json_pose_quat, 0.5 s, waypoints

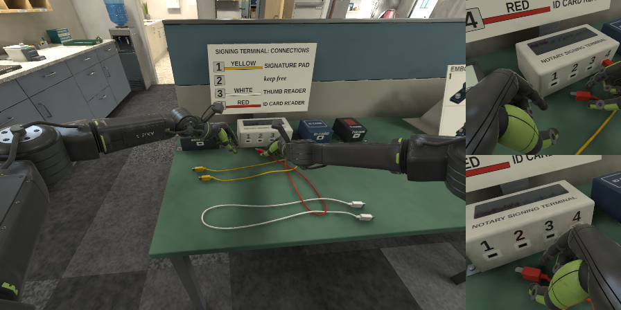R 671 -65 21, 34 60 -73, 89 -45 5, 16, tips 15 25 124, 15 69 125, 6 43 74, -10 40 66, -21 39 59. L 638 51 58, -3 -61 -80, -100 5 0, 16, tips 15 -25 125, 15 -69 126, 7 -44 74, -10 -40 66, -22 -39 60. Base. Head 5 39. Camera 109 8 451, 77 7 -63, 9 -100 0
{"right": {"position": [0.671, -0.065, 0.021], "rotation": [0.175, -0.787, -0.494, -0.327], "gripper": 0.016, "thumb": [0.015, 0.025, 0.124], "index": [0.015, 0.069, 0.125], "middle": [0.006, 0.043, 0.074], "ring": [-0.010, 0.040, 0.066], "little": [-0.021, 0.039, 0.059]}, "left": {"position": [0.638, 0.051, 0.058], "rotation": [0.231, 0.653, -0.687, 0.222], "gripper": 0.016, "thumb": [0.015, -0.025, 0.125], "index": [0.015, -0.069, 0.126], "middle": [0.007, -0.044, 0.074], "ring": [-0.010, -0.040, 0.066], "little": [-0.022, -0.039, 0.060]}, "base": [0.000, 0.000, 0.000], "head": [0.094, 0.681]}

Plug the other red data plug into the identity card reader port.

{"right": {"position": [0.674, -0.058, 0.013], "rotation": [0.175, -0.787, -0.493, -0.327], "gripper": 0.002, "thumb": [0.015, 0.033, 0.124], "index": [0.016, 0.059, 0.125], "middle": [0.007, 0.042, 0.073]}, "left": {"position": [0.639, 0.051, 0.058], "rotation": [0.230, 0.650, -0.689, 0.222], "gripper": 0.017, "thumb": [0.016, -0.025, 0.125], "middle": [0.007, -0.043, 0.074], "little": [-0.021, -0.039, 0.060]}, "head": [0.092, 0.681]}
